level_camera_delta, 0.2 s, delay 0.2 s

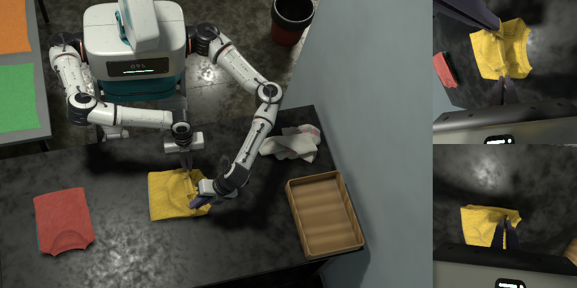R 34 1805 759, 11 98 -19, 99 -8 13, 7. L 62 1806 623, -45 89 -7, 88 46 12, 7. Base. Camera 1882, 7 90 43, 100 -7 0

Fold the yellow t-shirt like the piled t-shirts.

R511533501500500498499 L511533501501501501499 B500500500
